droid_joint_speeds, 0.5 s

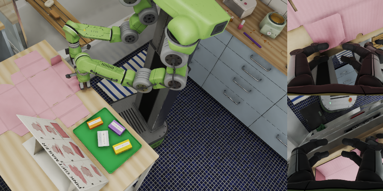R joints 22 -41 57 85 146 131 31, 344 -246 847, 3 23 -97, 14 96 23, 32, tips 18 -24 130, 18 24 131, -18 23 130, -18 -24 131. L joints -44 -16 56 58 155 110 -90, 363 -136 849, -3 -23 -97, -15 -96 23, 30, tips 18 23 131, 18 -22 130, -18 -24 131, -18 22 130. Torso joints 762. Base. Camera 674 696 2157, -38 -38 -84, -85 50 15

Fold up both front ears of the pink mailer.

[0.00, 0.01, -0.07, 0.09, -0.02, 0.03, 0.03, 0.74, 0.000, 0.000, 0.000, 0.000, 0.000, 0.000, 0.000, 0.000, 0.000, 0.000, 0.000, 0.000, 0.01, -0.03, 0.07, -0.06, 0.01, -0.01, -0.04, 0.73, 0.000, 0.000, 0.000, 0.000, 0.000, 0.002, 0.000, 0.000, 0.000, 0.000, 0.002, 0.002, -0.002, 0.000, 0.000, 0.000]
